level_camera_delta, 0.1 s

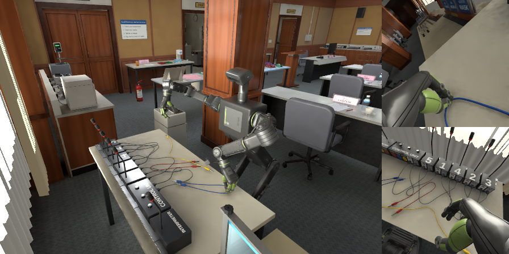R -146 563 1501, 49 87 -10, -77 37 -53, 44, tips 15 17 124, 24 76 125, 7 77 125, -10 41 66, -21 39 60. L 204 826 986, 0 100 1, -51 -1 86, 0, tips 16 -42 125, 24 -47 125, 8 -48 126, -10 -41 57, -22 -42 52. Base. Camera 1642, 0 40 91, 100 0 0

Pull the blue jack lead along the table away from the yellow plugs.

R500500500500500500501t500499500m500501500r500500500l500500500 L521502471500500499500t501482493i497508496m498509495r499499499l500500499 B500500500
